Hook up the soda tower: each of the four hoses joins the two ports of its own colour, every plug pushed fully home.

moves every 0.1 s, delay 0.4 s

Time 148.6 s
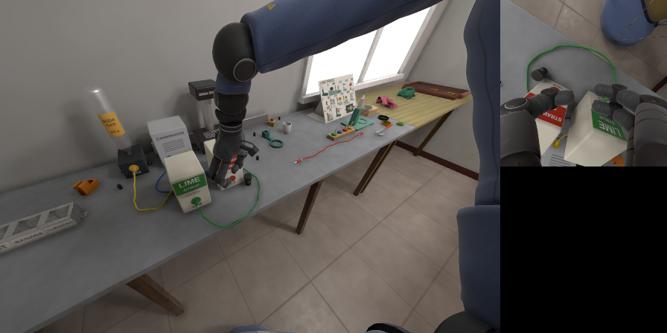C540 R484594353490599505450499413028t500474658i515525660m485525660e595472346 E495540

R536504531501481499500
R536504531501481499500
R535504532501480499500
R536505533501480499500e516507495
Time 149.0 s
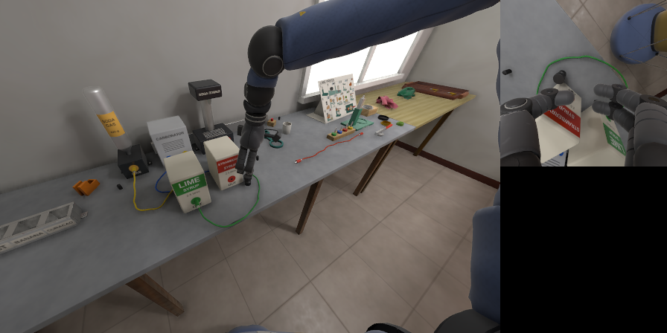C540 R498595365489599502473499404028t500474658i515525660m485525660e611477342 E495540

R536505532501481499500e512504495
R537504533501481500500e511504495
R538504534500481500500e513514500
R539505535500483499500e513521505
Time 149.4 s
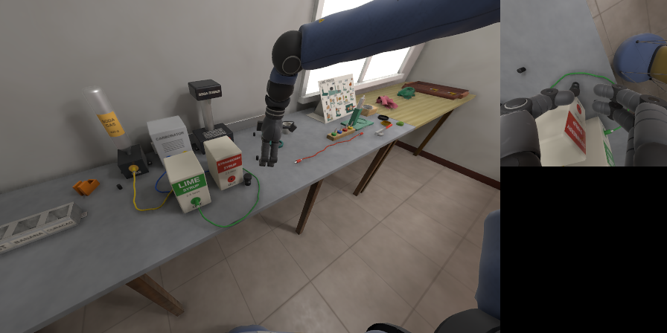C540 R513598379488599499501499400028t500474658i515525660m485525660e621481339 E495540

R540507536501485499500
R541508537501489499500
R541508536501492499500
R541511536
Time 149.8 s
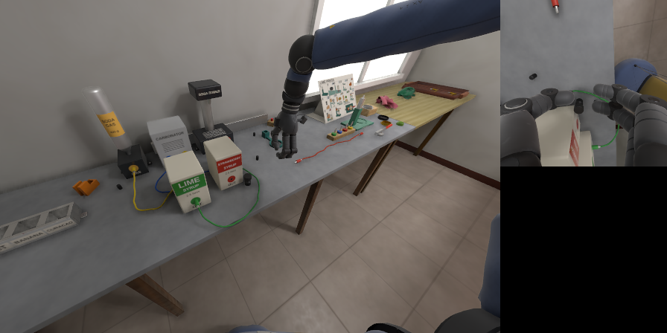C540 R529600393488599496530499404028t500474658i515525660m485525660e626483337 E495540

R540515535501498499500e507523509
R538522533e507528511
R535527529
R525526520
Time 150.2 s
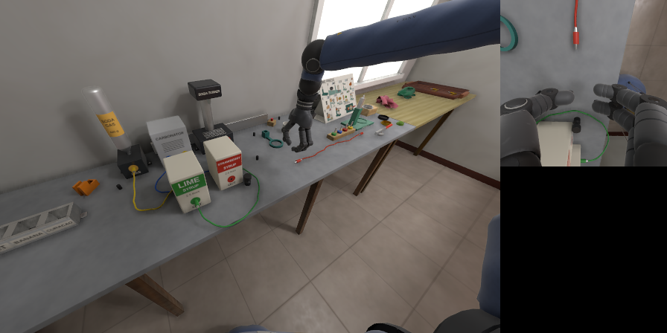C540 R549604411489599493549499413028t500474658i515525660m485525660e630489338 E495540

R514521511
R505511504
hold
hold
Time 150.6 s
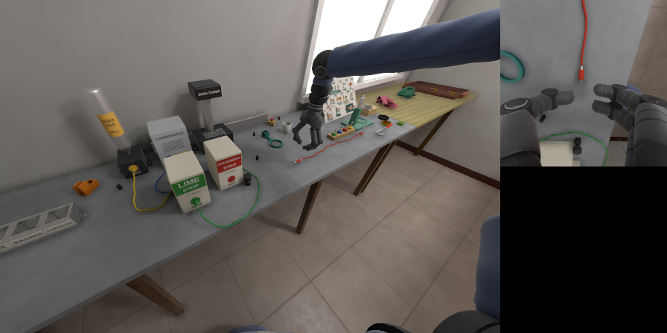C540 R565613425489599493551499414028t500474658i515525660m485525660e632498341 E495540

hold
R499499499
hold
R497502498
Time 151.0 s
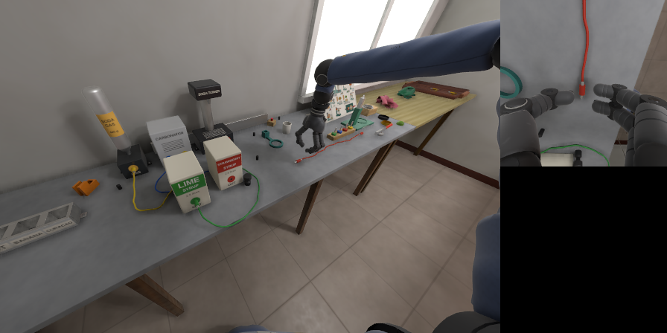C540 R570620428490599493550499414028t500474658i515525660m485525660e632501343 E495540

R494509497
R492519496e504524508
R491530495e505531510
R493535495
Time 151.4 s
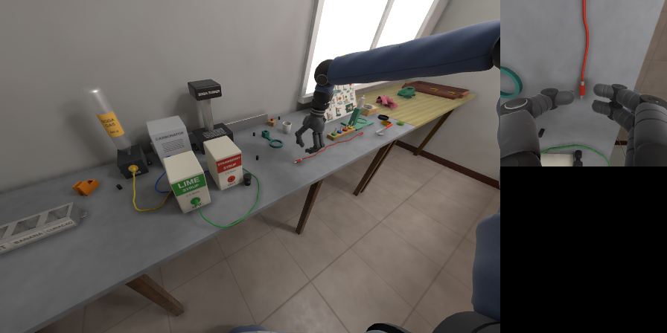C540 R570620428490599494550499414028t500474658i515525660m485525660e632501343 E495540

R495530497
R497521498
R498513499
R499507499
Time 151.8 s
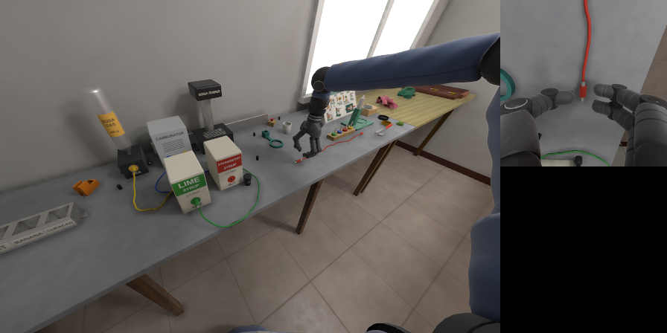C540 R567628427490599493550499414028t500474658i515525660m485525660e634509345 E495540

hold
hold
R499501500500499501500i500501502
hold
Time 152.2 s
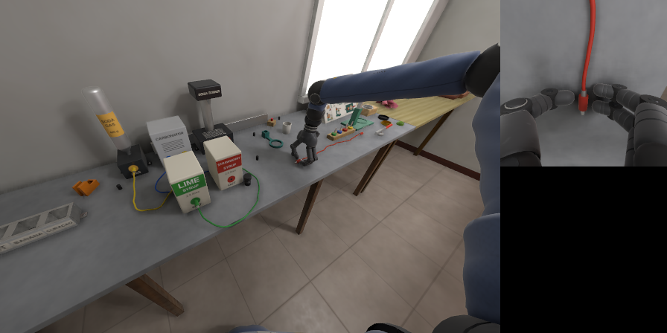C540 R566638426490599493550499414028t500474658i515524659m485525660e633514347 E495540

hold
R501501500t500505501i500497502m500495500
R502500501501499501500
Rt500504500i500497501m500495499
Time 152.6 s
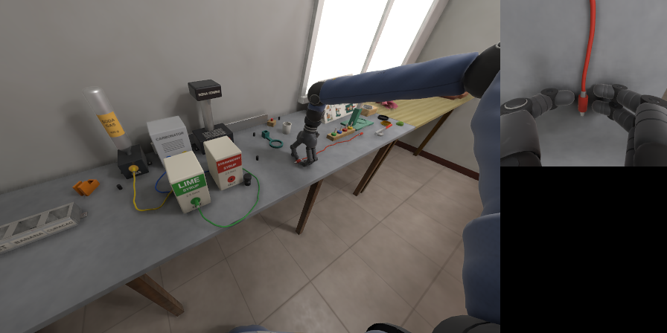C540 R566639427490599493551499414028t500474658i515525659m485525660e633515348 E495540

Rt500503500i500496502m500495500
R499500499500500501500m500495500
Rt500503500i500497502m500495500
Rt500503500i500496501m500495500
Rt500504500
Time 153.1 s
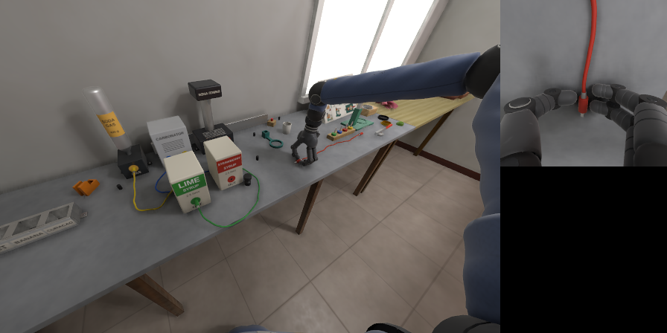C540 R566639427490599494551500414020t500478659i515522659m485521660e634515347 E495540

Rt500499500i500496501m500500499
Ri500497501m500501499
Rt500499499i500500501m500499499
Rt500506497i500499500m500494498
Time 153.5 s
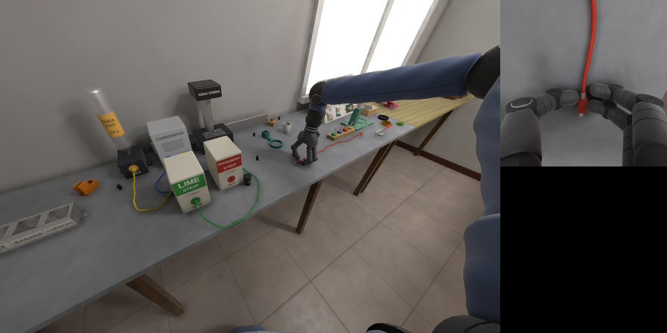C540 R566638427489599494551500414013t500481659i515518659m485516660e634515347 E495540

Rt500512494i500494497m500489495
Rt500516491i500490495m500487493
Rt500513493i500490496
Rm500488494
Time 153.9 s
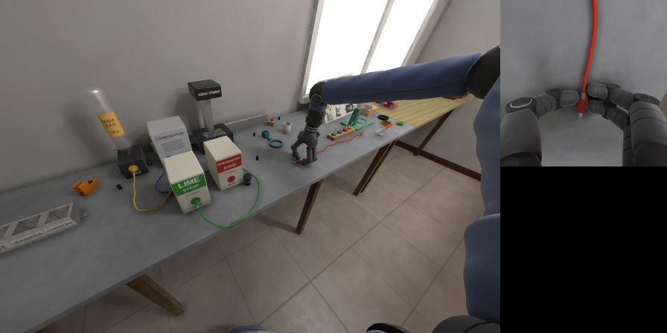C540 R566639427489599494551500414012t500481658i515515659m485516660e634515347 E495540

R500499499t500511494i500492497m500488495
Ri500493497m500489495
Rt500510495i500494498m500490496
R499494499t500509495
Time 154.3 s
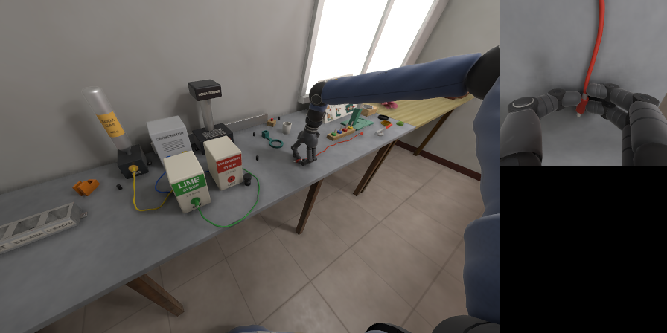C540 R566639427489599494551500414006t500485657i515513657m485514659e634515347 E495540

R498487498t500509496i500495498
R491478495t500508496i500495498m500491496
R482472490
R470471484500501500500t500507496i500496498e491486501
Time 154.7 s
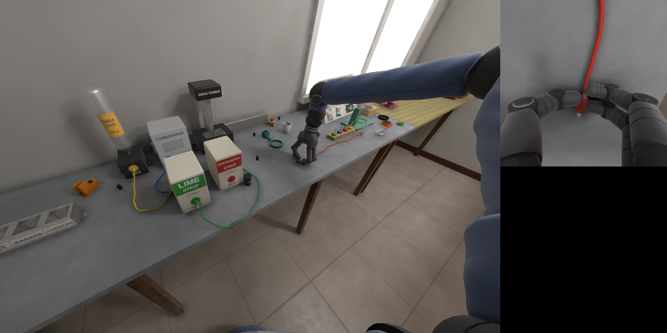C540 R566639427489599494551500414006t500485657i515513658m485514659e634515347 E495540

R460472480t500507497m500492497e488486503
R454476477500501500500i500496498e486489505
R453479475500502500500t500506497e486492506
R454482473e486493506
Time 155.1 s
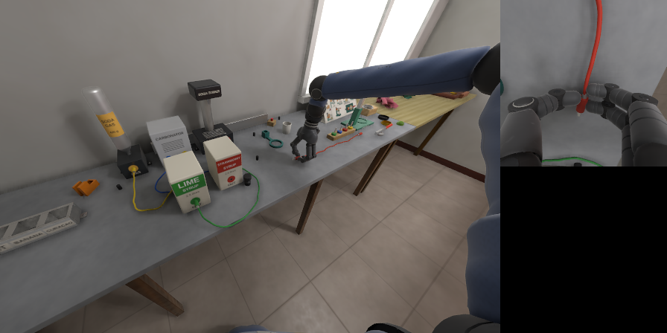C540 R563632425489599494551501414006t500484658i515513659m485514660e634512346 E495540

R455483471499501500500m500493497e486493506
R456484468499502501500t500506497i500497499e486494506
R458485464499503501500
R462486460500504501500
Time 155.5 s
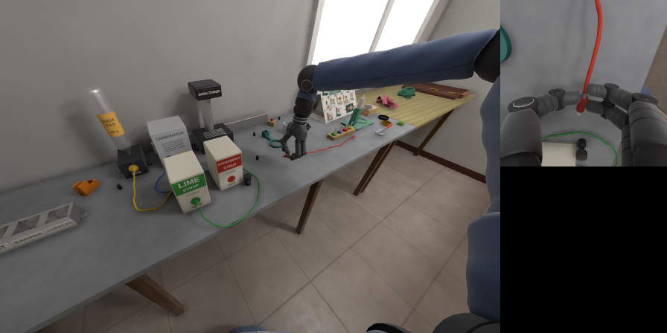C540 R545621416489599495549501413007t500484658i515513659m485513661e630505347 E495540

R464487458502506501500
R467489455504507501500t500505497e499495498
R469490453506508502500m500494497e500494497
R471491451508508502500e498494498
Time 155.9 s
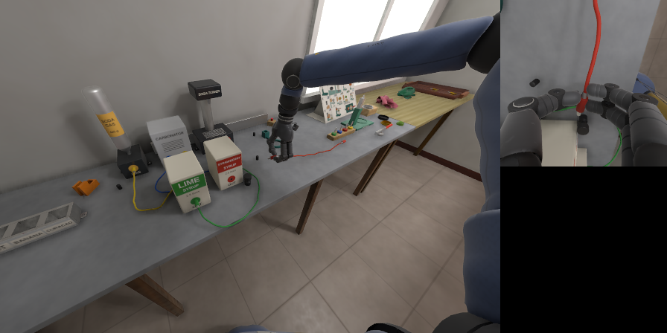C540 R527615403489599495547500411007t500484658i515514660m485514661e624501348 E495540

R472493450508508502500e493492500
R469497453508509501500
R466499459508511501500
R469503471506514501500
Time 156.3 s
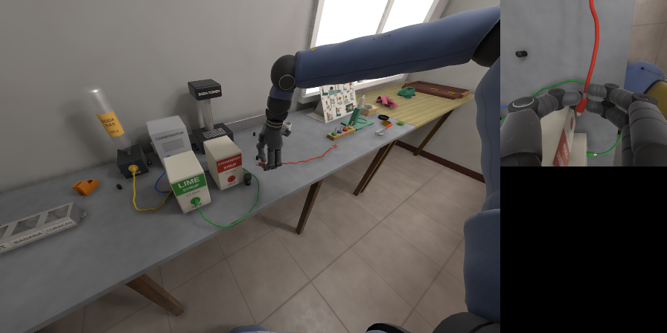C540 R513611385488599502537507408007t500484658i515514660m485513661e623498348 E495540

R475505483504517500500
R481507494502518500500e463494512
R484507499501518500500
R486507503501518500500
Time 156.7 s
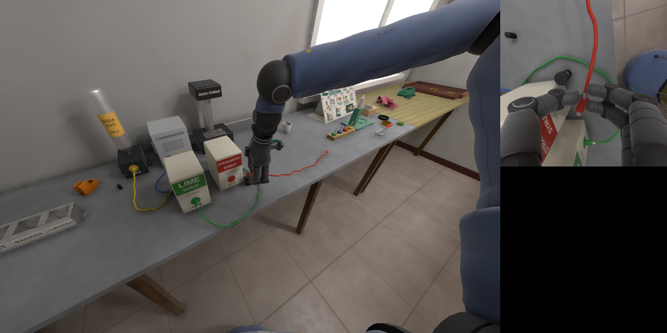C540 R502609368487598515526518405007t500484658i515514660m485514661e613493351 E495540

R486508504501518499500
R487509505501519499500e464491505
R487509505501519500500e462483499
R489508504501518500500e467489500
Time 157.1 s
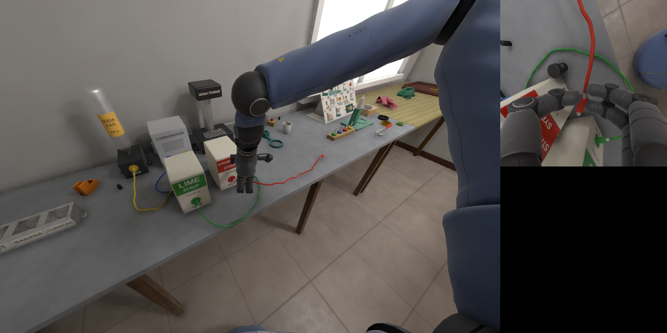C540 R493613363493597524499524403007t500484658i515514660m485514661e597490356 E495540

R491509503501518500500
R493509503500518500500
R495509502500518500500e479506506
R496509501500519500500e477497501
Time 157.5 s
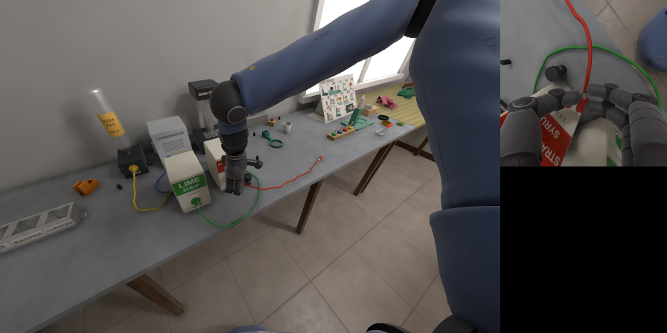C540 R488616365500597525476525406007t500484658i515514660m485514661e582486358 E495540

R498508499501518500500e477491497
R500507498500516500500e482494497
R503507498500513500500e492501501
R503506498500509500500e497507504
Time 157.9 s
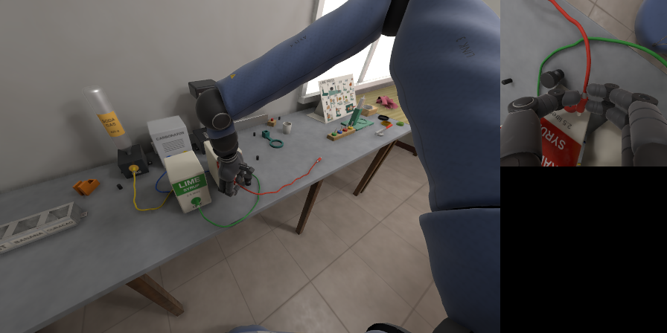C540 R485621367507597525449525417007t500484658i515514660m485514661e571487360 E495540

R503506499500507500500
R500505502500506500500
R498504504500504499500
R498502503500502499500
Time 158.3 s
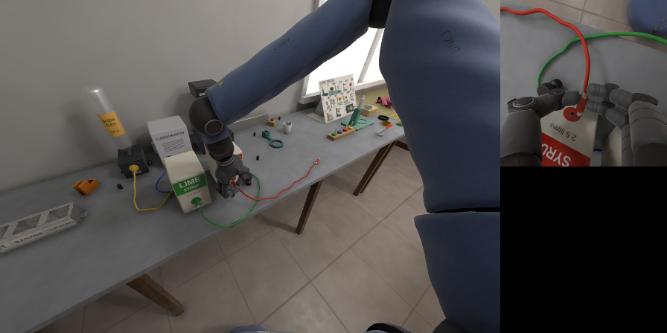C540 R485625367513597523431525432007t500484658i515514660m485514661e564484360 E495540

R498500501500501500500
hold
hold
R499498502501500500500
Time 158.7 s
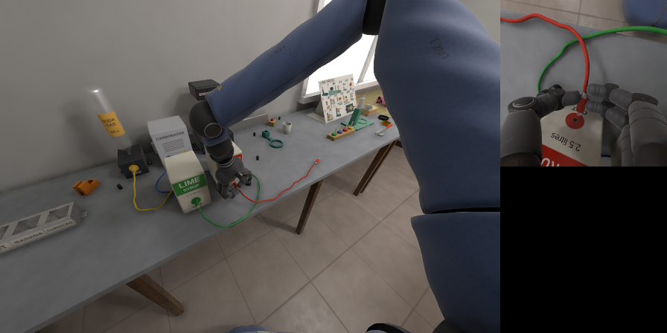C540 R486628368515597521426525438007t500484658i515514660m485514661e562486361 E495540

R499497505
R498497506501500501500
R497498505
R496499504
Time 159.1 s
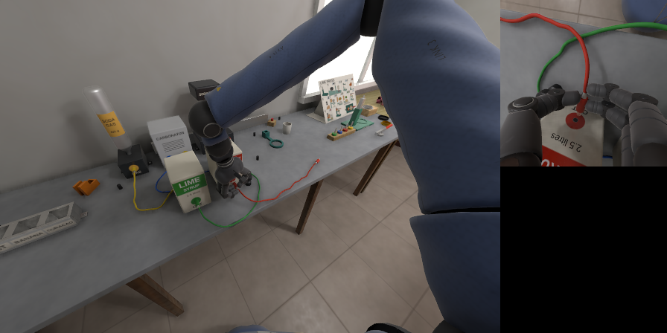C540 R486628368515597521425525439007t500484658i515514660m485514661e562487361 E495540

R496499503
R497499503
R497499503
hold
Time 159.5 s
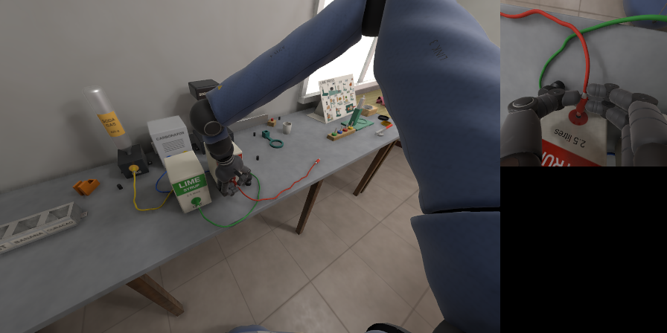C540 R485627371514597522425525439007t500484658i515514660m485514661e563487361 E495540

hold
hold
R499499499501501500500t500509495i500494496m500490495
Rt500514492i500490494m500486493
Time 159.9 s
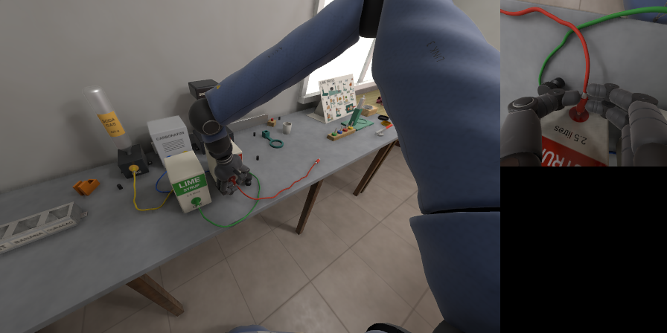C540 R484628372514597522425525439007t500484658i515514660m485514661e563487362 E495540

Rt500516491i500489494m500485492
R498498501i500489494
R495499507
R491499513m500484492
R492499510
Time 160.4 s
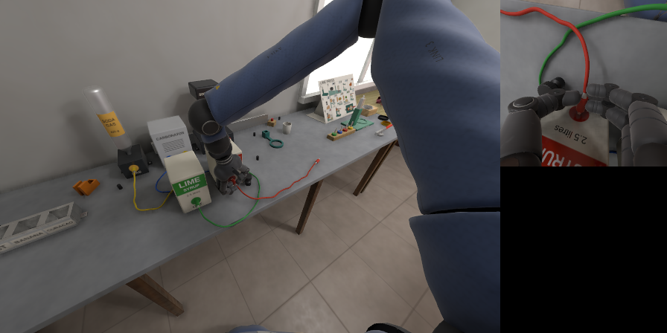C540 R484628373514596523424525440006t500485658i515513659m485513661e562487362 E495540

R495499505i500489494
hold
hold
hold
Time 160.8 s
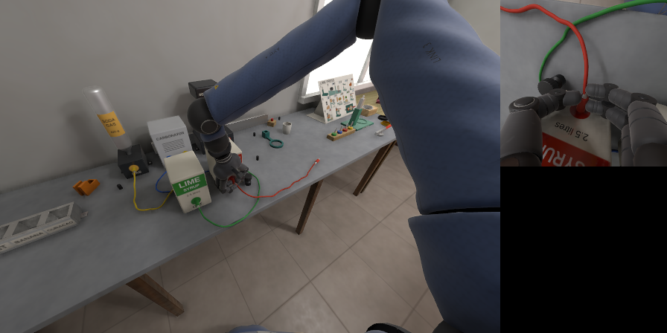C540 R483628375514596523424525440005t500485658i515512659m485513661e561488362 E495540

hold
hold
hold
R497499503e498500500
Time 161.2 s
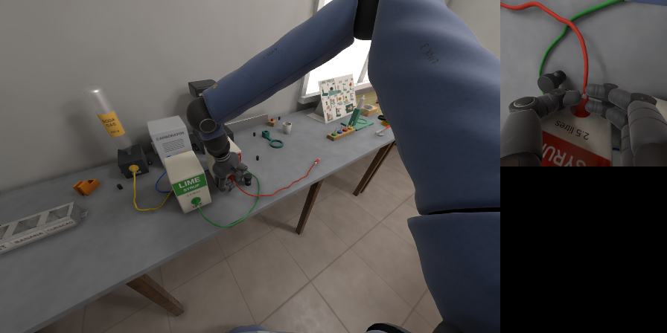C540 R482628376514596523425525440005t500485658i515512659m485513661e561488362 E495540

R495499507
R492498511
R490498515
R488498517
R488498516
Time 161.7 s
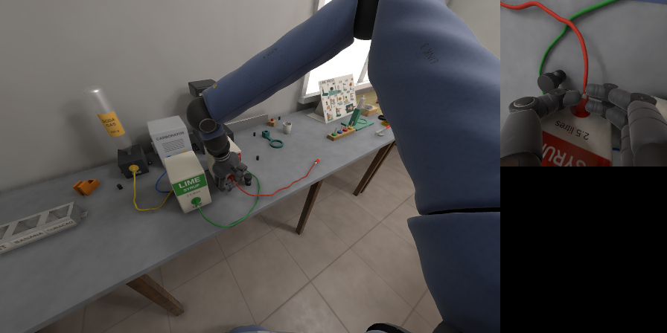C540 R482628377514596523425525440005t500485658i515512659m485513661e561488362 E495540

R490498514
R492498513
R494498509
hold
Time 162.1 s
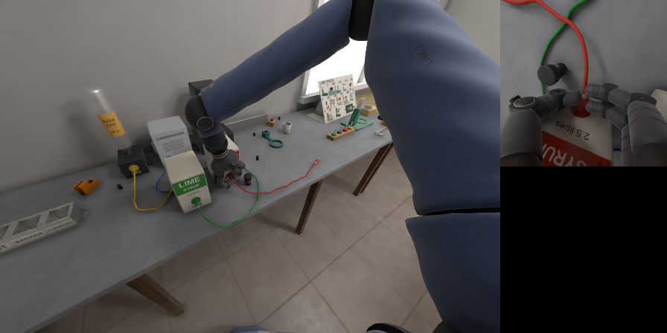C540 R479628381514596523425525439005t500485658i515512659m485514661e559489363 E495540

hold
R497498502
hold
hold
